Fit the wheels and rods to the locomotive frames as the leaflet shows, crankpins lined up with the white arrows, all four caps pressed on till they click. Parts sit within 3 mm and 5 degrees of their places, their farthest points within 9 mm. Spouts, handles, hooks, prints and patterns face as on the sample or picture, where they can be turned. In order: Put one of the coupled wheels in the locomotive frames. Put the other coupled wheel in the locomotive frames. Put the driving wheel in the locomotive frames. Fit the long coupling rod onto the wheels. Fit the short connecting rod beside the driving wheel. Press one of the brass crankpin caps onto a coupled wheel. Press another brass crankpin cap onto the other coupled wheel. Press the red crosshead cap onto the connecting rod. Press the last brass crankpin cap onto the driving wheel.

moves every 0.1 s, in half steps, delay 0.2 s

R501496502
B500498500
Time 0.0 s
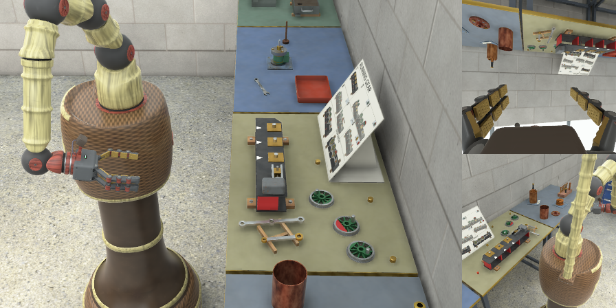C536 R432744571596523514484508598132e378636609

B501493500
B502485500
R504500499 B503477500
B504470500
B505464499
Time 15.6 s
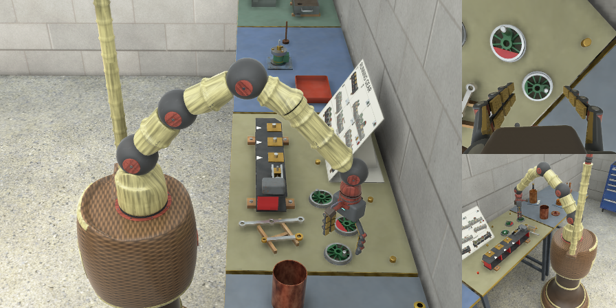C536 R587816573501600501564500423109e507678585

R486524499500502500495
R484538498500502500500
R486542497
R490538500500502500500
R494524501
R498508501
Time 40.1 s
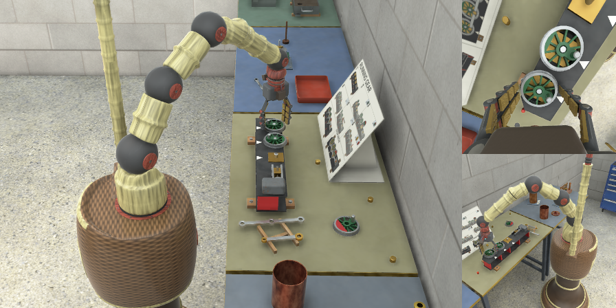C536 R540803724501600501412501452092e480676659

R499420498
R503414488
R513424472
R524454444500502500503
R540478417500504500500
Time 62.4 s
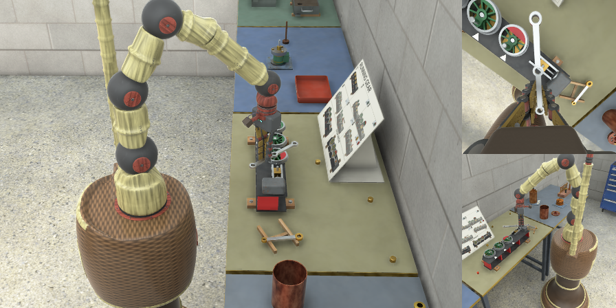C536 R528782643501600500568499427012e452646610

R514502612504442501500
R515504610504444499500
R513504608502446499500
R511504599502450499500
R509508584502456499500
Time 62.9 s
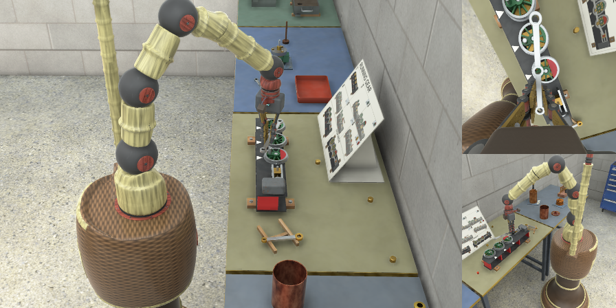C536 R532783674500600500596500473012e462652626

R505514557504470499500
R502518533504482499500
R501516513
R499512504502496500500
R500506500
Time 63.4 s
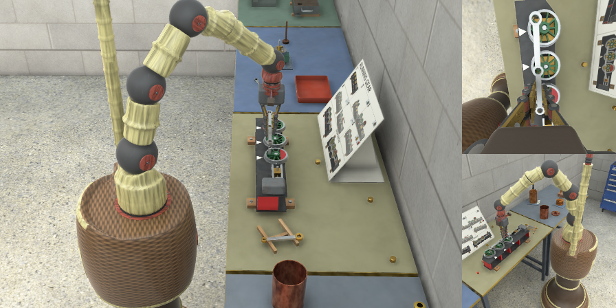C536 R534788688501600501600499497012e467657634

R499504498
R499500498
hold
R499496498
hold
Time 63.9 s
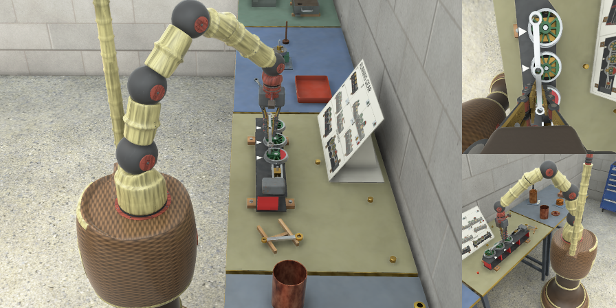C536 R534790689500600501600500497012e468658634

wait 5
R499498496
R497502495500500498500
R497506497
R496504499
R499502498
R499502498
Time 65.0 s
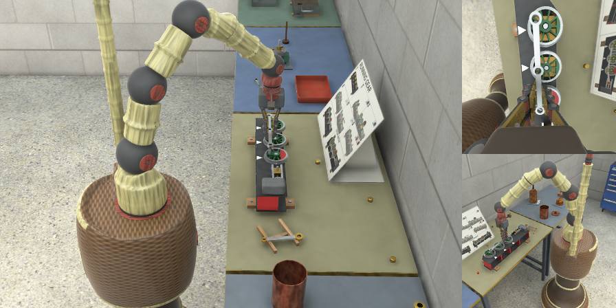C536 R534791688501600501600499497012e469658635

R499502498
hold
R498498500
hold
R499498498
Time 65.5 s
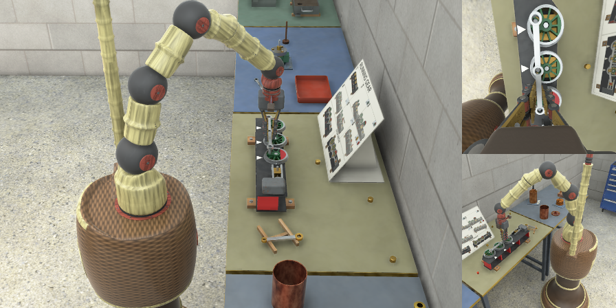C536 R534792688501600501600499497012e469658635

R499498496
R499502496
R499504496
R499504498
R498500500
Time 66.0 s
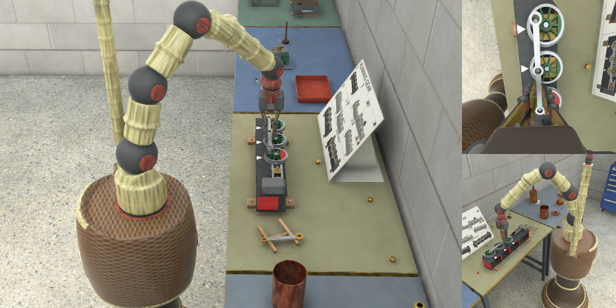C536 R534794688501600501600499497012e470659636

R498498500
R499496498
R499498496
hold
R497498495
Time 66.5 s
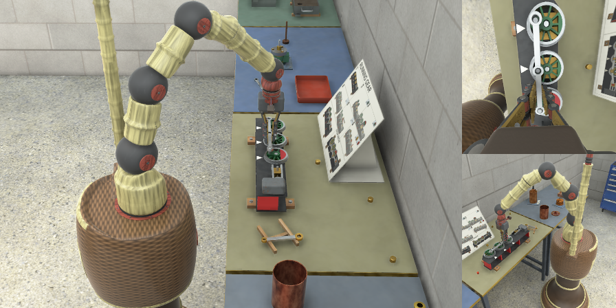C536 R534795688501600501600499497012e470659636

R497496497
R498498500
hold
R500500500
R499502498
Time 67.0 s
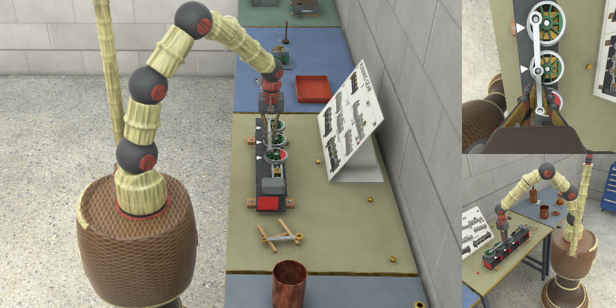C536 R534795688501600501600499497012e470660636

R499506496
R499506496
R499508498
R499508498
R499504498
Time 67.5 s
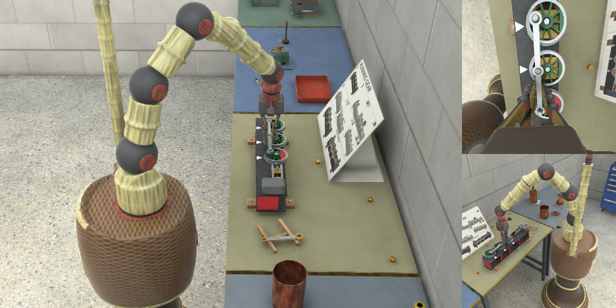C536 R534798688501600501600499497012e471661637

hold
R499498498
hold
hold
R499496498
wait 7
R499496498500500500510
hold
hold
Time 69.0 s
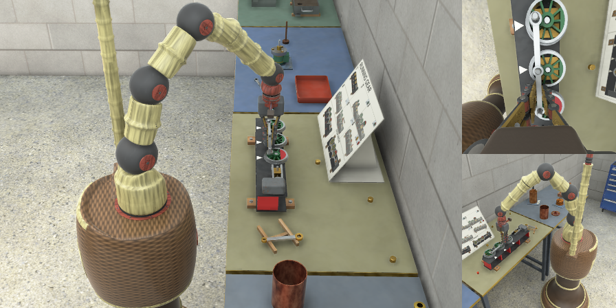C536 R534799688501600501600499497012e472661637

hold
hold
hold
R497494497
R499482498
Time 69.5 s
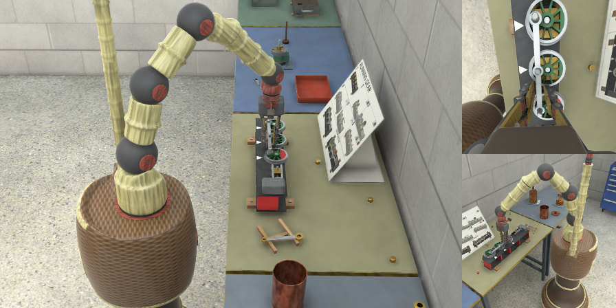C536 R534799688501600501600499497022e472661637

R499462494500502500500
R500436482500508500500
R499422461500514500500
R500430430500526500500
R502452404500536500503
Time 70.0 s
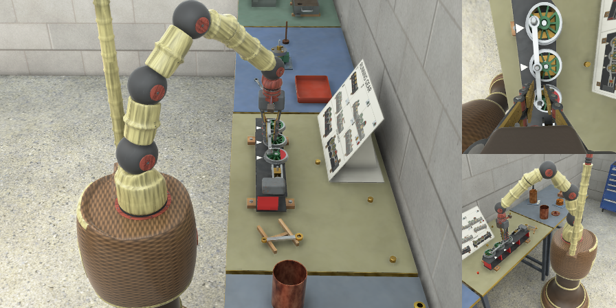C536 R534788685501600501600499492022e467656632

R506478390500544500500
R507492386500546500500
R505502384500546502500
R505504384500546502503
R503506384498546500500
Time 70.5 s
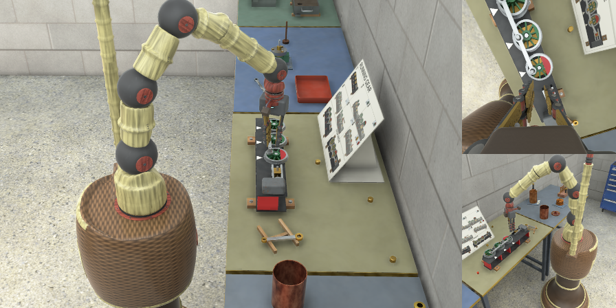C536 R535782659501600502590500457025e460650618

R505504386498546500500
R505504384498544500500
R505506384498544500503
R505506384498546500500
R505506384498546501500
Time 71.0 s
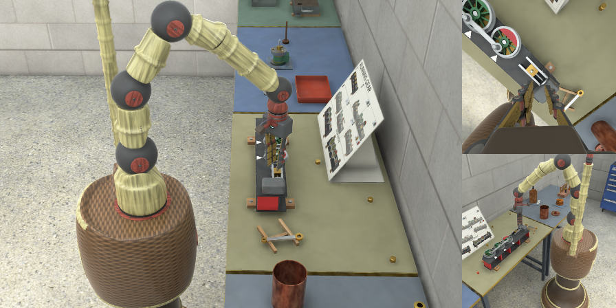C536 R536784630502600502567501426029e457648608

R505506384498546501500
R507510384498546500500
R506520388498544500500
R504538396498540500503
R503562412498534500500
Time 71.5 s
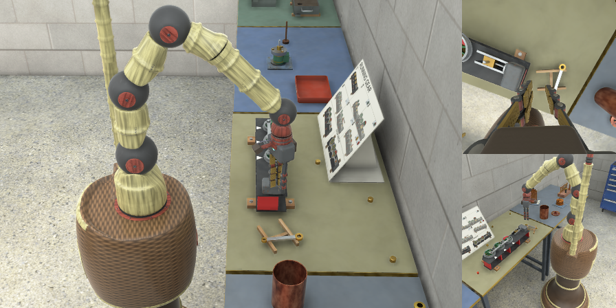C536 R537787601502600502532502405029e458649599

R502582433498526501500
R502588459496516499500
R500584482496508499500
R497568495
R496548499
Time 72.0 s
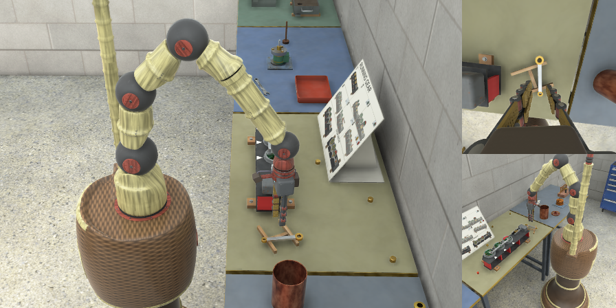C536 R538804586501600501513501401032e469654594

R496528499
R498516500
R500508500
R498506500
R498502500
